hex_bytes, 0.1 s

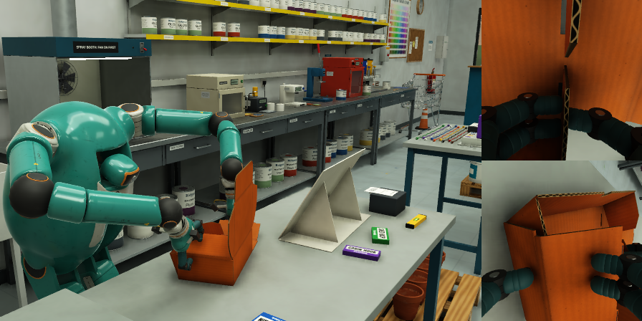R -125 552 1257, 19 71 68, 20 -71 68, 50, tips 0 -34 131, 12 33 132, -12 33 132. L 5 604 1462, 12 99 -3, 25 0 97, 0, tips 0 10 128, 12 -6 129, -12 -6 129. Base. Camera 1438, 0 23 97, 100 -1 0

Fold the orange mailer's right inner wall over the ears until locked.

8227F47E286A7998867CA8007D084480082083C80082083C800800800800800800FFF800800800800800800800800800800800800
